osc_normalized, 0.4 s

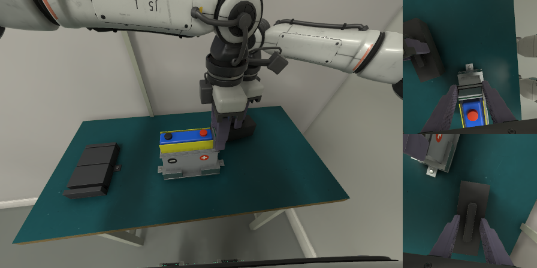R 530 -140 78, 0 0 -100, 96 27 0, 41. L 402 -59 143, 1 -1 -100, -100 -8 -1, 50. Base. Camera 148 -4 445, 66 -3 -75, -5 -100 0

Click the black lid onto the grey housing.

[0.000, 0.000, -0.027, 0.000, 0.000, 0.000, 0.37, 0.000, 0.000, 0.000, 0.000, 0.000, 0.000, 0.06, 0.000, 0.000, 0.000]
